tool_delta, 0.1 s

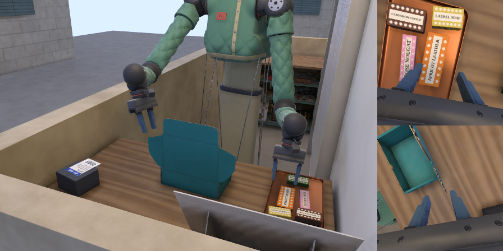R -145 474 1096, 25 95 -20, -61 0 -79, 40. L 374 627 987, -11 96 -25, -92 0 38, 70. Base. Camera 709, 1 39 92, 100 -2 0

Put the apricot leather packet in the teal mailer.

R510503504503498493500 L498488502500499500500 B500500500
